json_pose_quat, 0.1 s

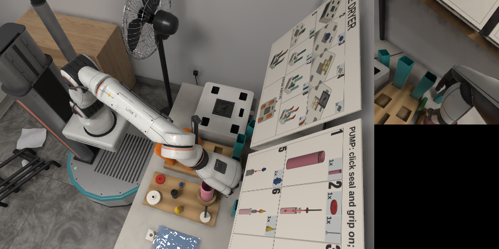R 733 -183 125, 0 5 -100, 100 0 0, 36, tips 21 27 177, 21 107 178, 9 62 106, -14 57 94, -31 55 85. Base. Camera 731 -470 979, -19 46 -87, 95 30 -4
{"arm": {"position": [0.733, -0.183, 0.125], "rotation": [0.016, -0.706, -0.708, -0.017], "gripper": 0.036, "thumb": [0.021, 0.027, 0.177], "index": [0.021, 0.107, 0.178], "middle": [0.009, 0.062, 0.106], "ring": [-0.014, 0.057, 0.094], "little": [-0.031, 0.055, 0.085]}, "base": [0.000, 0.000, 0.000]}

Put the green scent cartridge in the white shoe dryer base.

{"arm": {"position": [0.741, -0.180, 0.110], "rotation": [0.019, -0.709, -0.704, -0.015], "middle": [0.009, 0.062, 0.105], "little": [-0.030, 0.055, 0.085]}}
